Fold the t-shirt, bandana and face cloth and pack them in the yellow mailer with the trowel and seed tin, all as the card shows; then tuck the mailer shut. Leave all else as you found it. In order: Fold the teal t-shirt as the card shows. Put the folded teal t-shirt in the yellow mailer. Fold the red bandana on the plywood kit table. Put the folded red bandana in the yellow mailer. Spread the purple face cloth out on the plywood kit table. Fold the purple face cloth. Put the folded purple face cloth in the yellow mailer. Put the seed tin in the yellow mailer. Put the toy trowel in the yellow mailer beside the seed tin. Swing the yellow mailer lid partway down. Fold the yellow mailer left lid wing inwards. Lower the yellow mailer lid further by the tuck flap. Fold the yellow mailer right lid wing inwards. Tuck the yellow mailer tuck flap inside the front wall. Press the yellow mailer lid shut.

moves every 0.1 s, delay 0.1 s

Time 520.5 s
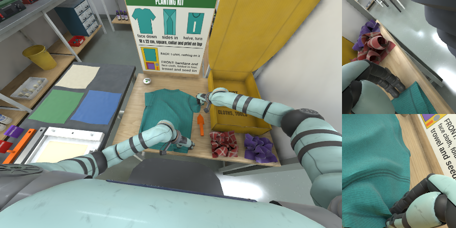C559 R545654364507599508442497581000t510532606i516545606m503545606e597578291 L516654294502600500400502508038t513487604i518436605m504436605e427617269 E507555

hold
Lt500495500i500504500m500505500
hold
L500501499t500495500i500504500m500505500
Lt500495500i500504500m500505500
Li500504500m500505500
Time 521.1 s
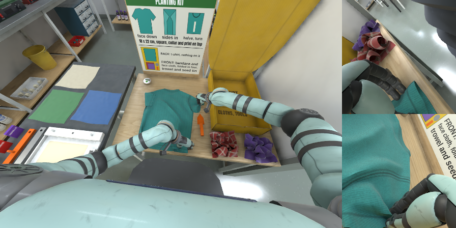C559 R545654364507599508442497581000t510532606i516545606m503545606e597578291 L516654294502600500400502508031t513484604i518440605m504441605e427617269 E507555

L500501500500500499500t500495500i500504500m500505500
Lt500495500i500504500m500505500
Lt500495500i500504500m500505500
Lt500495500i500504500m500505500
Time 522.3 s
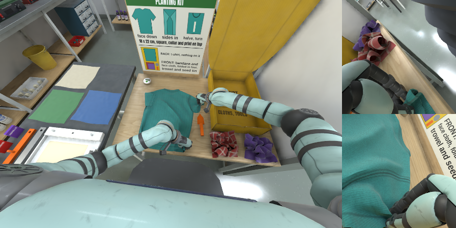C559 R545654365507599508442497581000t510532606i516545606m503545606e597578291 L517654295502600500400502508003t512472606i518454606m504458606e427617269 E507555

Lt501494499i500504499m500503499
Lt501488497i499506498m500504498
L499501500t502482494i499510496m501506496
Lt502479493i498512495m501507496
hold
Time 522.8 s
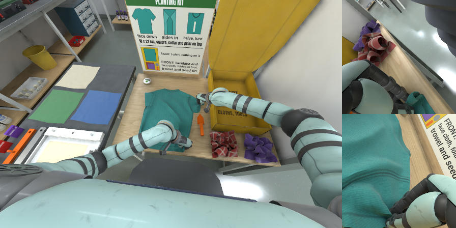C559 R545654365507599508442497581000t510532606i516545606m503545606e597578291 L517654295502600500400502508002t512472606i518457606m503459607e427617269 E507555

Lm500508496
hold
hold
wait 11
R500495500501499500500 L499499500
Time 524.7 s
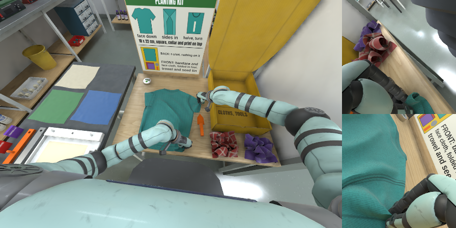C559 R544649364507599511439496579000t510532606i516545606m503545606e598576290 L516653294502600500400502508001t511471605i516457606m503458607e426617269 E507555

R493481499503496499500 L497493499
R489480500503495500500 L496493499
R486480500503495500500 L496493500
R483481501503495500500 L495493501
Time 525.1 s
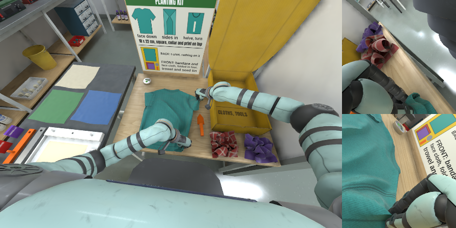C559 R541641365506599515434493574000t511532606i516545606m503545606e600573291 L515650294503600500400503508001t511471605i516457606m503458607e425617270 E507555

R480481501503494500500 L493493500
R476483501503494500500 L492494500
R473485502503494500500 L492494500
R472489502504494500500 L492495500
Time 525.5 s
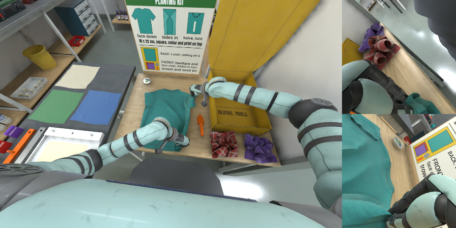C559 R531634366505598520427489568000t511532606i516545606m503545606e598570294 L512648295503600500400503508001t511471605i516457606m503458607e423616270 E507555

R470493502504494500500 L491497500
R470496503504493499500 L491498501
R470500502504493499500 L491498501500500501500
R471505502504494500500 L491499501
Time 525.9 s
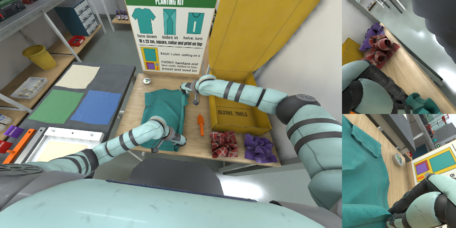C559 R518632368504596526421487559000t511532606i516545606m503545606e590571298 L509647295502600500400502508001t511471605i516457606m503458607e419615271 E507555

R474508502504494500500 L492501500
R477511501504494500500 L493502500
R479512501504494500500 L494502500
R483514500503495500500 L495503500
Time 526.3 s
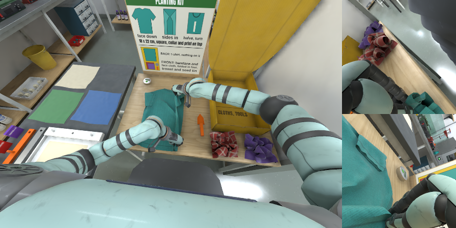C559 R508636369501595531416484552000t511532606i516545606m503545606e581574300 L505648296502600500400502508001t511471605i516457606m503458607e416614270 E507555

R486515500503495500500 L496503500e498501495
R490515500503495500500 L497503499
R493514500503496500500 L498503499
R495514499503496500500 L498503500
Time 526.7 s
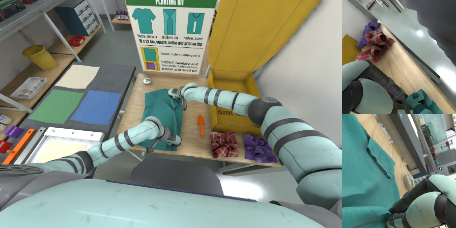C559 R501644370498593536412482543000t511532606i516545606m503545606e573577301 L503650296502600500400502508001t511471605i516457606m503458607e415614268 E507555

R496513498502496500500 L499502500
R498510499502497500500 L500502499
R499507499
R501503498501499500500 L500500499
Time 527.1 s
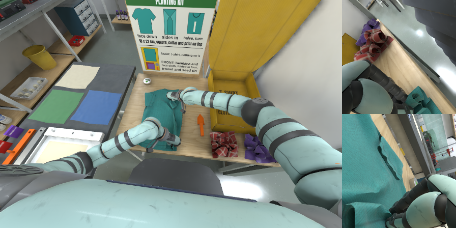C559 R499650370496592539410480538000t511532606i516545606m503545606e568578301 L503651296502600500400502508001t511471605i516457606m503458607e415614268 E507555

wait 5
R500499498 L501499499
hold
hold
R500498498
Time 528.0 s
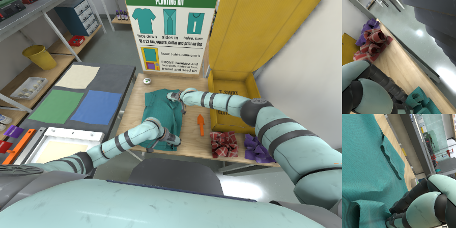C559 R499651370496592539409480537000t511532606i516545606m503545606e568579301 L503651296502600500400502508001t511471605i516457606m503458607e415614268 E507555

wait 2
L501498499e491490519
Le484478536
L500499499e484473541
Le488470541
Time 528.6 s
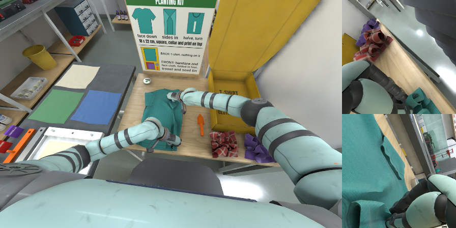C559 R499651370496592539409480538000t511532606i516545606m503545606e568579301 L503651296501600500400501508001t511471605i516457606m503458607e412610276 E507555

Le493469539
L500499499e497472532
Le500484518
hold
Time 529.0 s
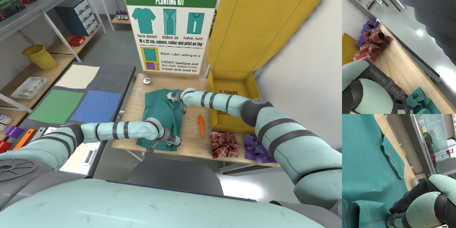C559 R499651370496592539409480538000t511532606i516545606m503545606e568579301 L503651296502600500400502508001t511471605i516457606m503458607e408597291 E507555

hold
hold
R498496498 L501499499
R495495499 L502499499
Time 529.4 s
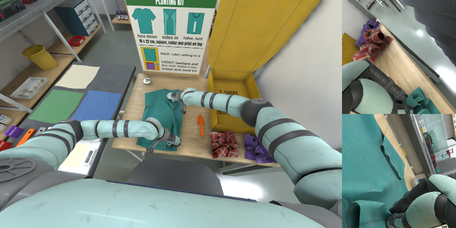C559 R499651370496592539409480538000t511532606i516545606m503545606e568579301 L503651296502600500400502508001t511471605i516457606m503458607e408596293 E507555

R493495500 L502499499
R492495500 L503499499500500501500
R491498500 L503499498
R491501500 L503499498
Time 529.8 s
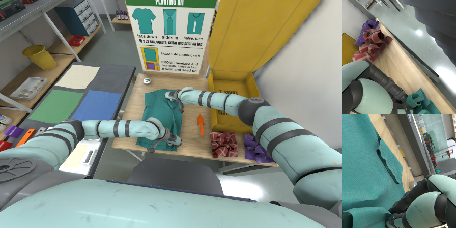C559 R496649371496592539409480537000t511532606i516545606m503545606e566578301 L504652296501600500400501508001t511471605i516457606m503458607e409596293 E507555

R492502499 L502500499
R495502499 L502500499500500501500
R498500499
hold
